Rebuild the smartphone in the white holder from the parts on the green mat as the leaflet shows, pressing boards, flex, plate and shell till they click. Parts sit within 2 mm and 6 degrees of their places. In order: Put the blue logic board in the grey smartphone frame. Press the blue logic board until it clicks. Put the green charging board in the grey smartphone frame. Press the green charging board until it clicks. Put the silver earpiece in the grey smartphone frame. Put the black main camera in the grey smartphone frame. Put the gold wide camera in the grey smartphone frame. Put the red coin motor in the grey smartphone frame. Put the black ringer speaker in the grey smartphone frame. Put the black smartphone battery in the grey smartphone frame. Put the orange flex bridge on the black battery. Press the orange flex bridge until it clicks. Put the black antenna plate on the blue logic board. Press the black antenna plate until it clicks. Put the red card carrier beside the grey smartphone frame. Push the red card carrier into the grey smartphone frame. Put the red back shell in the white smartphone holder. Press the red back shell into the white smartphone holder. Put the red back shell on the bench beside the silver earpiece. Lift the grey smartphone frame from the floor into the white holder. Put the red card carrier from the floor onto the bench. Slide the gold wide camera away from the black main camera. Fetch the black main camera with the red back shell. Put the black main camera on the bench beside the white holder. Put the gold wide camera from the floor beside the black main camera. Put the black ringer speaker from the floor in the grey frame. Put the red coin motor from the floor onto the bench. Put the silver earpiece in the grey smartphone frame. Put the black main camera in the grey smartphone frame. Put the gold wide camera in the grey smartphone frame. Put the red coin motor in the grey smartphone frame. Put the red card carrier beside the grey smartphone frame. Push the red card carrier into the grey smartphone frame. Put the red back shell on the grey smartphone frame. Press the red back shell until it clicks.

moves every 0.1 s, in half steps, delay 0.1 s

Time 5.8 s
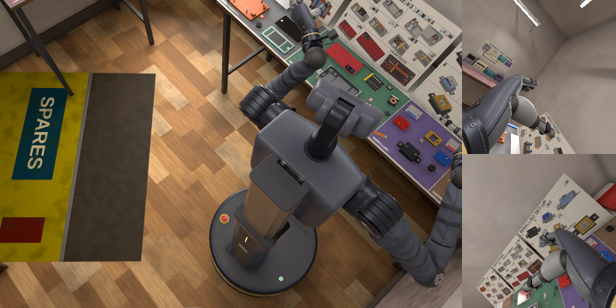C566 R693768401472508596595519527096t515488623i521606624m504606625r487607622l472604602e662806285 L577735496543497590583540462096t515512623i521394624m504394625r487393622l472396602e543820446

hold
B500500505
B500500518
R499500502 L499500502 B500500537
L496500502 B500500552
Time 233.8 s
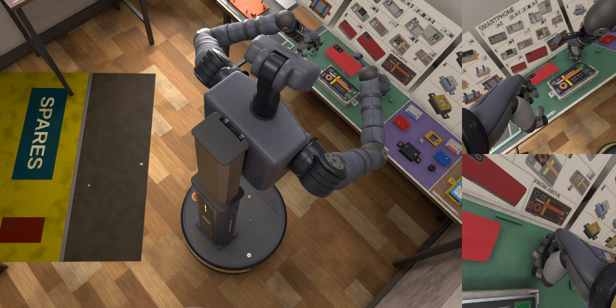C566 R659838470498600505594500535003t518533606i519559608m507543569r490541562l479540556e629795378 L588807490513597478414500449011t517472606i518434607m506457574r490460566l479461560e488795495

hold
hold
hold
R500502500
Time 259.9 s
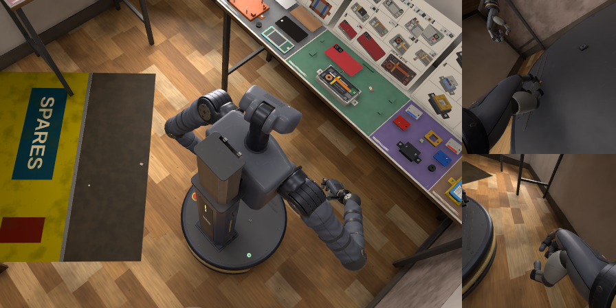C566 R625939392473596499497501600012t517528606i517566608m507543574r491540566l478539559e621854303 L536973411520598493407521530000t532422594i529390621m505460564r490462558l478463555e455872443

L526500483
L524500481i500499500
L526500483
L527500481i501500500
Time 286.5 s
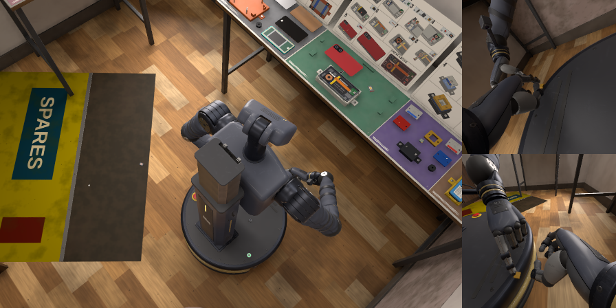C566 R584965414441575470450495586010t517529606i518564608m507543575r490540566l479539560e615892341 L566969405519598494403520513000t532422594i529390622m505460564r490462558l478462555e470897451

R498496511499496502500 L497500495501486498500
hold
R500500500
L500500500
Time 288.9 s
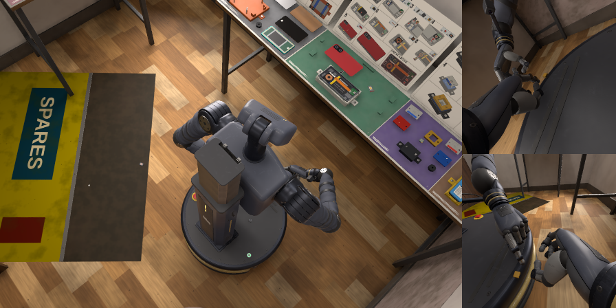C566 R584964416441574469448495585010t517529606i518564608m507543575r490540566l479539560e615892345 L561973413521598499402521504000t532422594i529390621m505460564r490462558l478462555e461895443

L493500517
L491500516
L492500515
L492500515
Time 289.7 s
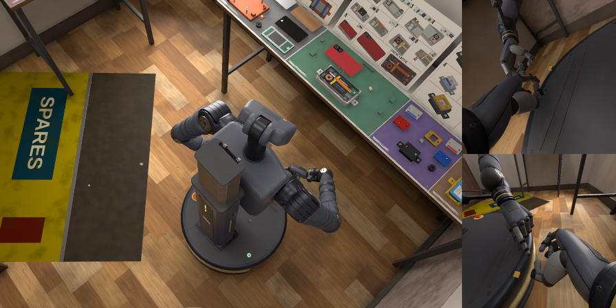C566 R584964416441574469448495585010t517529606i518564608m507543575r490540566l479539560e615892345 L558973419521598499402521504000t532422594i529390621m505460564r490462558l478462555e459893447

L500500500
R501498498 L500498500
R508492488502504494500 L500480500
R518484473505508486500 L499456502
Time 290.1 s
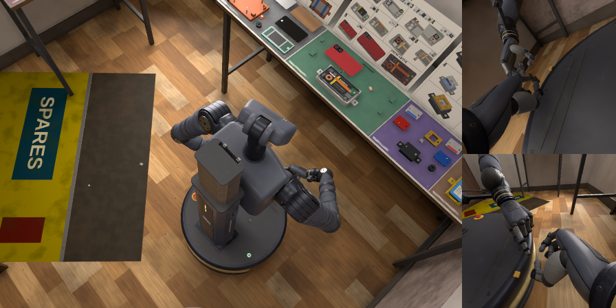C566 R584964416441575469448495585010t517529606i518565608m507543575r490540566l479539560e615892345 L558972419521598499402521504000t532422594i529390621m505460564r490462558l478462555e459893447

R530472454507512477500 L494438516499498502500
R540460439510514471500 L489428533496496505500e489468570
R543456434512516468500 L485424551493496508500e490456587
R541458438511516470500 L482424566492494509500
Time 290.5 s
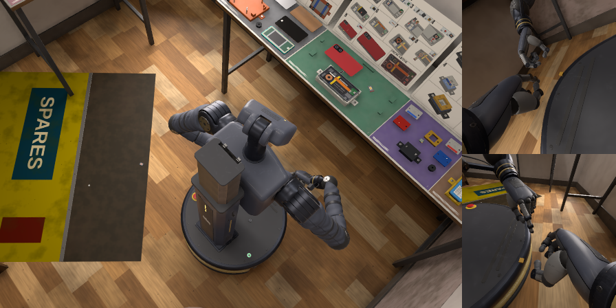C566 R592957406454586479455499589010t517529606i518564608m507543575r490540566l479539560e620887327 L557958424519598498402519502000t532422594i529390621m505460564r490462558l478462555e456888456

R531466450508514475500 L479424572491494511500
R522476466507510483500 L478424574491494511500
R512488481 L478424574491494511500
L478424574491494511500
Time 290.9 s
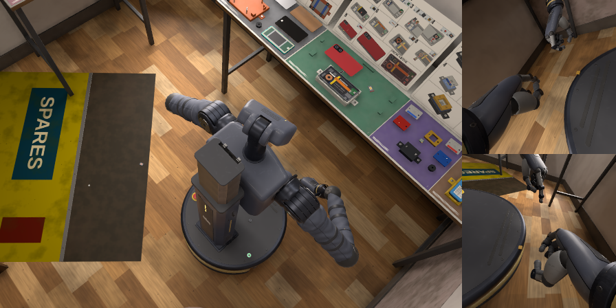C566 R598951396468594488464499593010t517529606i518564608m507543575r490540566l479539560e623876309 L552942439512599492401512496000t532422594i529390621m505460564r490462558l478462555e453875474

R500500500500500500500 L478426576491494511500
L478426574491494511500
R500500500 L479424572492494509500
L485420572493492508500
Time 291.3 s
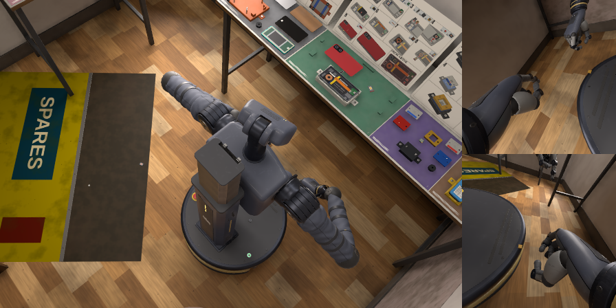C566 R599951396468594488464499593010t517529606i518564608m507543575r490540566l479539560e623876308 L546925454505599486400504491000t532422594i529390621m505460564r490462558l478462555e451854489

L491418567495492506500
L498414562495492503500
L500412561499492502500
L501410559500494500500
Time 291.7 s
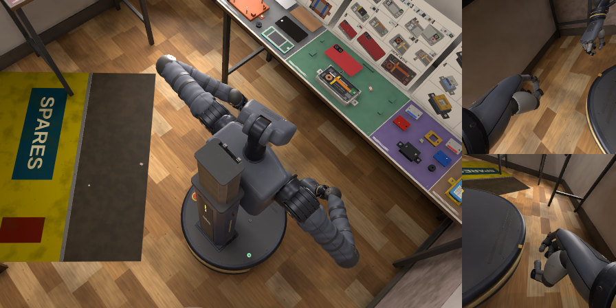C566 R599951396468594488464500593010t517529606i518564608m507543575r490540566l479539560e623876308 L545907469503598483401500485000t532422594i529390621m505460564r490462558l478462555e448833494

L504412559499494502500
L505412561499492502500
L504416556500492500500
L503420551498494499500
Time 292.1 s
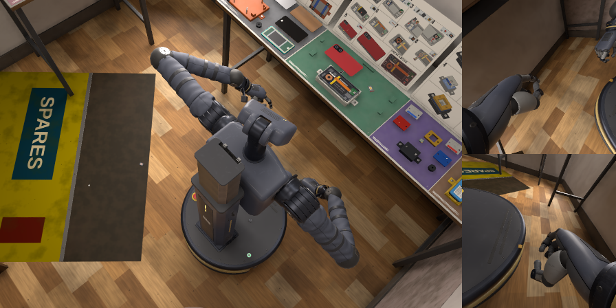C566 R599951396468594488464500593010t517529606i518564608m507543575r490540566l479539560e623876308 L546888482503599483402500480000t532422594i529390621m505460564r490462558l478462555e444819492

L502438540498494499500
L502458528
L501478514
L500492506
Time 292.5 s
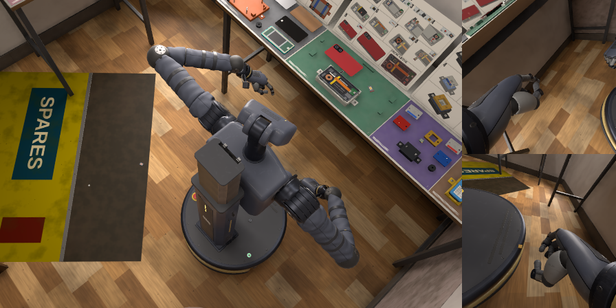C566 R599951396468594488464499593010t517529606i518564608m507543575r490540566l479539560e623876308 L546876490505598483403501477000t532422594i529390621m505460564r490462558l478462555e442812489

hold
hold
hold
Lt500501502
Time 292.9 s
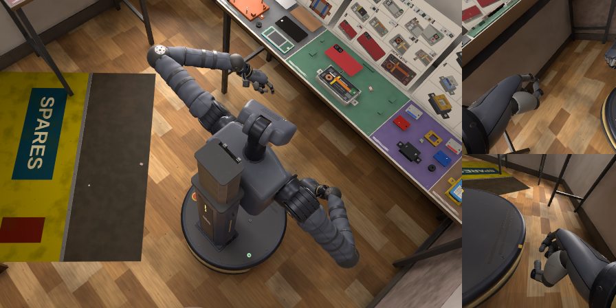C566 R599951396468594488464500593010t517529606i518564608m507543575r490540566l479539560e623876308 L546876490504598483403500477000t532422594i529390621m505460564r490462558l478462555e442812489

Lt499513515i498501501m500501510r500500501
Lt495540529i497502503m500492538r500500502
Lt489566529i496505504m500464556r500500503l501500501
Lt487567515i496504502m503442547r500498506l501499503
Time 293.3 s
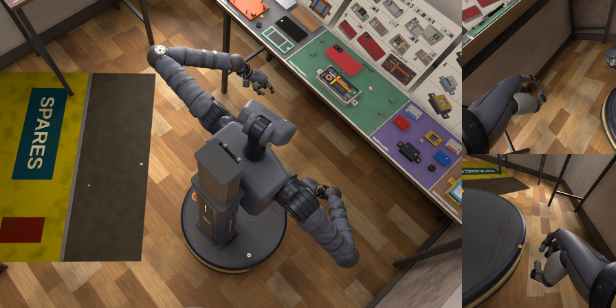C566 R599951396468594488464500593010t517529606i518564608m507543575r490540566l479539560e623876308 L546876490504598483403500477006t530446617i527391623m503459591r490462560l478462555e442812489

Lt487552500m502444522
Lt492529495m499469503r500499503
Lt496514497m499485500r500500502l500500501
Lr500499501l500500501
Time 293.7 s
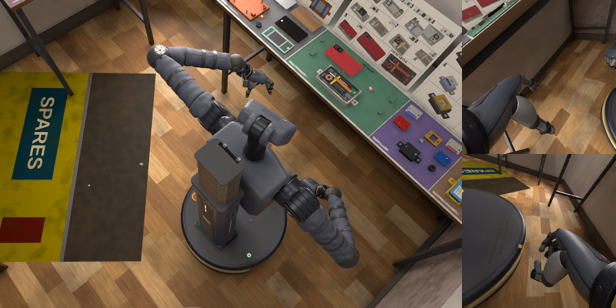C566 R599951396468594488464500593010t517529606i518564608m507543575r490540566l479539560e623876308 L546876490504598483403500477096t516509624i523399626m507398625r490460565l479462558e442812489

Lm500497500l500500501
R500494500 L500494500l500499501
R500486500e504482501 L500486500e500492500
R500476500e503472503 L500476500e500480500
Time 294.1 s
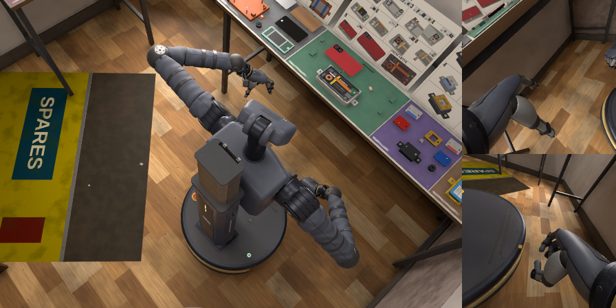C566 R599950396468594488464499593010t517529606i518564608m507543575r490540566l479539560e623875308 L546875490504598483403500477096t515512623i523399626m506394625r490459566l478461559e442812489

R501468498e500464500 L500468500e502468501
R500462500e500460500 L500460500e502462501
R500452500e501454498 L500452500e500456500
R500444500e503452497 L500446500e498452499
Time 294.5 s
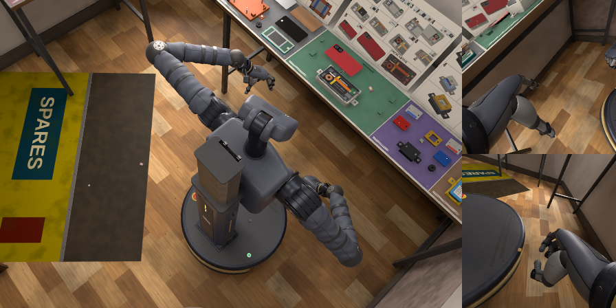C566 R599943396468594488464500593010t517529606i518564608m507543575r490540566l479539560e624868308 L546867490504598483403500477096t515512623i523399626m506394625r490459566l478461559e442806489

R500450500e503454497 L498450499e500454500
R500458500e500458500 L498456499e500458500
R500460500e499460502 L500460500e502460501
R500458500e500458500 L500458500e502458501
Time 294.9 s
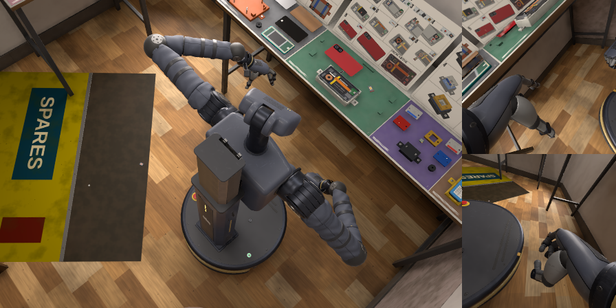C566 R599932396468594488464499593010t517529606i518564608m507543575r490540566l479539560e624858308 L546857490504598483403500477096t515512623i523399626m506394625r490459566l478461559e442796489

R500456500e500458500 L500456500e502458501
R500456500e501456498 L500454500e500458500
R498458499e500458500 L500458500e502458501
R500458500e500458500 L500458500e502458501
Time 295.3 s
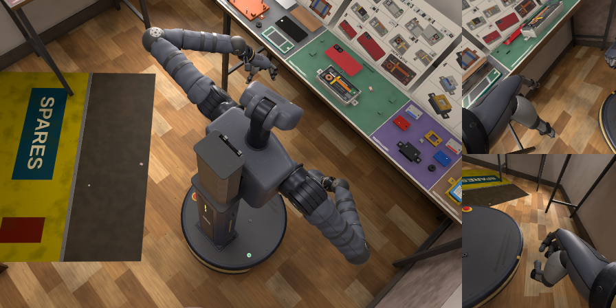C566 R599923396468594488464500593010t517529606i518564608m507543575r490540566l479539560e624849307 L546847490504598483403500477096t515512623i523399626m506394625r490459566l478461559e442787489

R500460500e500458500 L500460500e502458501
R500458500e500458500 L500458500e502458501
R500460500e500458500 L500460500e502458501
R500458500e500458500 L500458500e502458501
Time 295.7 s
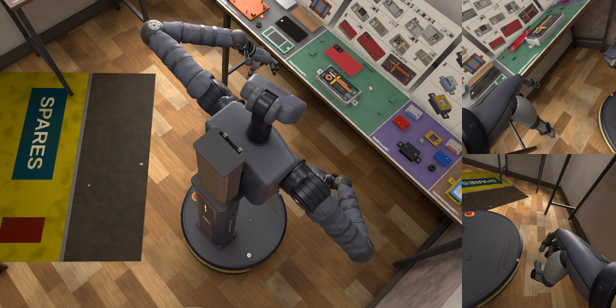C566 R599914396468594488464499593010t517529606i518564608m507543575r490540566l479539560e624840308 L546838490504598483403500477096t515512623i523399626m506394625r490459566l478461559e442778489

R500458500e500458500 L500458500e500458500
R500458500e500458500 L500458500e500458500
R500456500e500458500 L500456500e500458500
R500458500e500458500 L500458500e502458501
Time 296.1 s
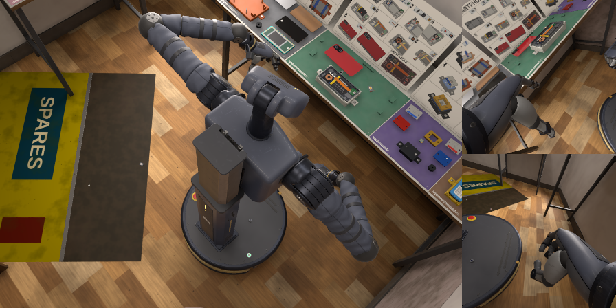C566 R599905396468594488464500593010t517529606i518564608m507543575r490540566l479539560e624831308 L546829490504598483403500477096t515512623i523399626m506394625r490459566l478461559e442769489

R500458500e500458500 L500458500e500458500
R500460500e500460500 L500460500e500458500
R500462500e500460500 L500462500e500460500
R500462500e500460500 L498462499e502460501
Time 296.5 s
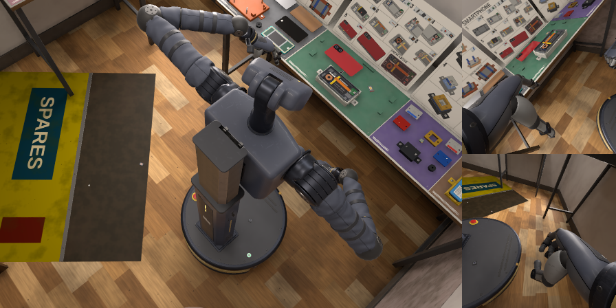C566 R599896396468594488464500593010t517529606i518564608m507543575r490540566l479539560e624822308 L546821490504598483403500477096t515512623i523399626m506394625r490459566l478461559e442760489

R500464500e497462500 L500464500e502462501
R500472500e496466502 L500472500e503464503
R500484500e497478503 L500482500e502476501
R500492500
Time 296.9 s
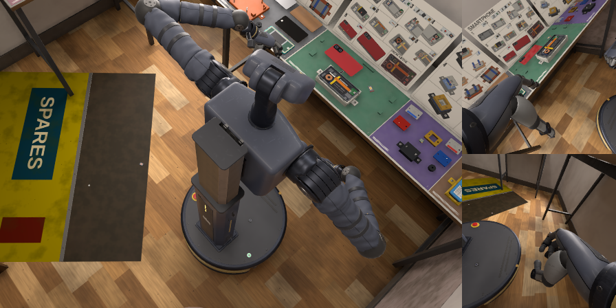C566 R599889396468594488464500593010t517529606i518564608m507543575r490540566l479539560e624814308 L546814490504598483403500477096t515512623i523399626m506394625r490459566l478461559e442752489

hold
R500498500
hold
hold
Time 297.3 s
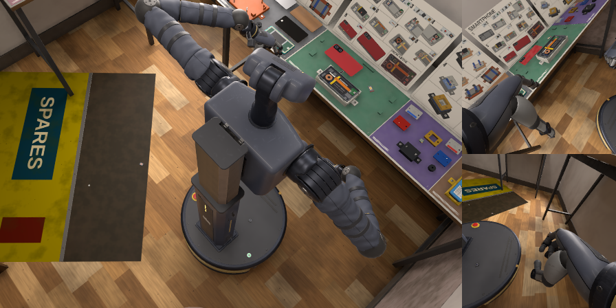C566 R599889396468594488464500593010t517529606i518564608m507543575r490540566l479539560e623813308 L546813490504598483403500477096t515512623i523399626m506394625r490459566l478461559e442751489

L503498500t500499500i501498499m500501500
L518500500502496501500t500496501i501502500m500505500
L540502503502492501500t500492501m500505500
L567502509503490503500i500499499m500505500
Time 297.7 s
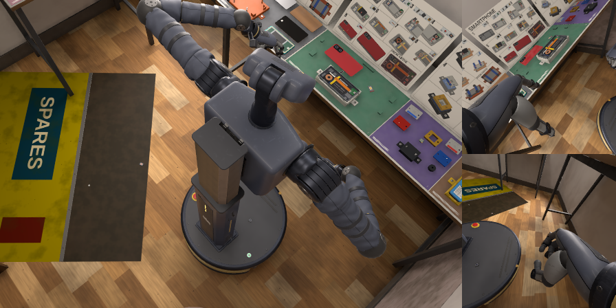C566 R599889396468594488464499593010t517529606i518564608m507543575r490540566l479539560e623813308 L549814490504599484403500475095t515510624i524403627m506397625r490459566l478461559e443753490

L589502511506486502500i500497498m500504500
L603502513506482502500i500496498
L610502511506482502500t500499500i500493498m500501500
L611502510507482504500t500494501i500494498m500502500r500500499
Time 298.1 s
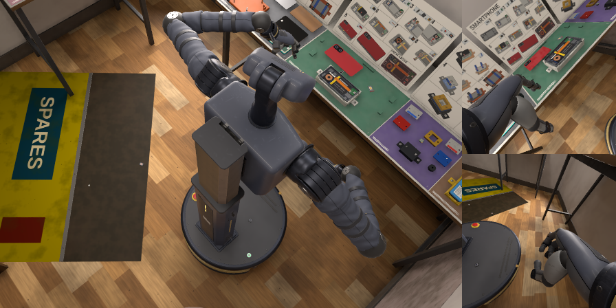C566 R599889396468594488464500593010t517529606i518564608m507543575r490540566l479539560e623813308 L568814493504599487406499465085t515504624i523405627m506402625r490459566l478461559e461779500

L611502510509482502500t500500501m500501500r500501500
L611502510509482502500t500502500i501498499
L608502510509482502500r500500501
L610502511507482501500i501497498
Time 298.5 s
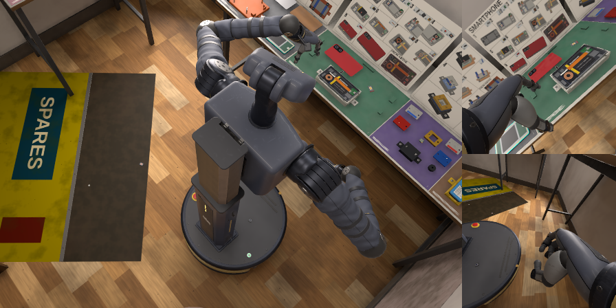C566 R599889396468594488464500593010t517529606i518564608m507543575r490540566l479539560e623813308 L591815495503600492412499453085t515503625i523404627m506403625r490460566l478461559e490794503

L610502511507482501500i500496498e617500488
L607506512507482504500i500496498
L604508515507484501500t500497500i500492498m500501500
L595516522506488500500t500492501i500495499m500504500r500500498l501500499
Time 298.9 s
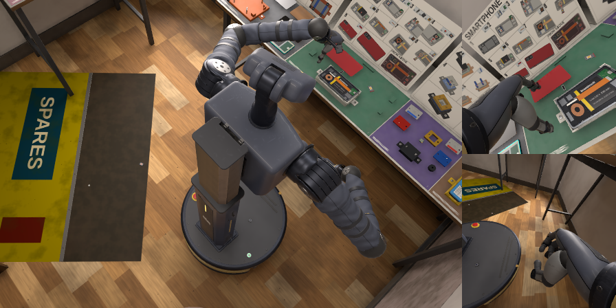C566 R599889396468594488464500593010t517529606i518564608m507543575r490540566l479539560e623813308 L615816498501600496419499442085t515504624i523405627m506403625r490460566l478461559e516795501

L583524530504490501500t500486501i500499500m500506500r500500497l501500497
L566532537t500503499i500502499m500498500r499500500l500500501
L550540536t500507499i501500499m500496500r500500501
L530544526r500500502l500500502
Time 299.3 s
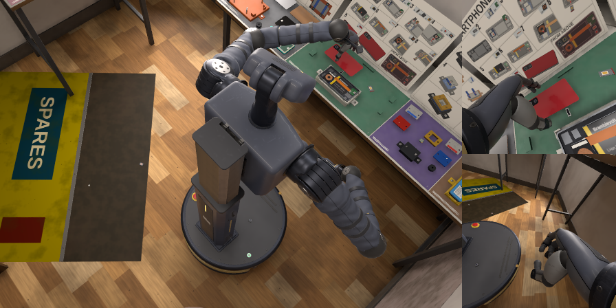C566 R599889396468594488464500593010t517529606i518564608m507543575r490540566l479539560e623813308 L631821504500600498422499437079t515498625i523403626m506405625r490460565l479461559e532793495

L512542513i500500499
L503528505i500502500
hold
hold
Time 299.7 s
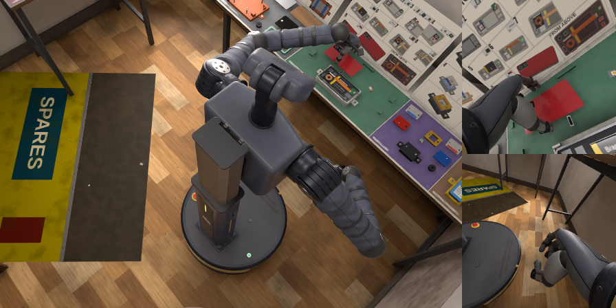C566 R599889396468594488464500593010t517529606i518564608m507543575r490540566l479539560e624813308 L634828507501600499422500437086t515503624i524402625m506403625r490460566l479461560e535795493

hold
hold
L499514502501500498500
L500528500
